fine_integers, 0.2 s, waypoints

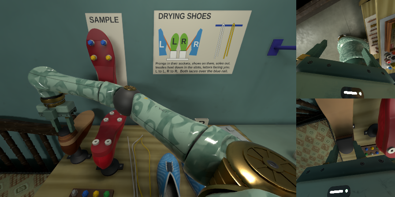R 676 -182 955, 1 0 -100, -81 -58 -1, 45. L 312 178 724, 0 0 -100, 0 -100 0, 110. Base. Head -55 25. Camera 179 -74 1268, 52 -74 -42, -82 -57 0
67579,-18205,95548,-27882,14384,-167,4512,31194,17778,72421,31394,13,-3,11000,0,0,0,-9591,4372

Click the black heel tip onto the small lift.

67609,-18323,93399,-27988,14432,-18,3520,31358,17738,72380,31405,12,-30,11000,-1,8,0,-9586,4373
